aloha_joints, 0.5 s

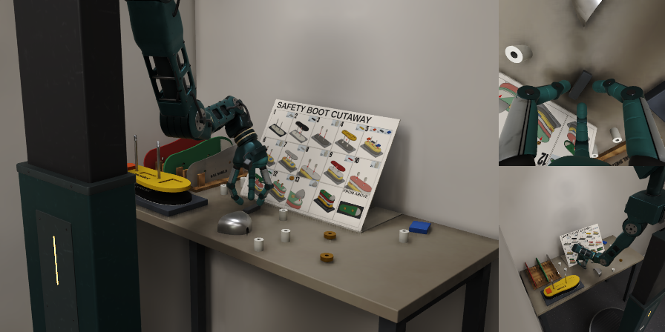R joints -19 18 73 -39 -99 -81, 465 60 95, 0 0 -100, -11 99 0, 41, tips 0 -30 152, 25 14 151, -24 14 152. Torso joints 776. Base. Camera -824 -1047 662, 73 63 -27, 65 -76 0
[-0.333, 0.310, 1.280, -0.688, -1.732, -1.413, 0.28, 0.000, -0.030, 0.152, 0.025, 0.014, 0.151, -0.024, 0.014, 0.152, 0.776, 0.000, 0.000, 0.000]

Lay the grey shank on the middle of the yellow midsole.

[-0.334, 0.327, 1.163, -0.680, -1.654, -1.349, 0.31, 0.000, -0.031, 0.152, 0.026, 0.015, 0.152, -0.027, 0.016, 0.153, 0.776, 0.000, 0.000, 0.000]
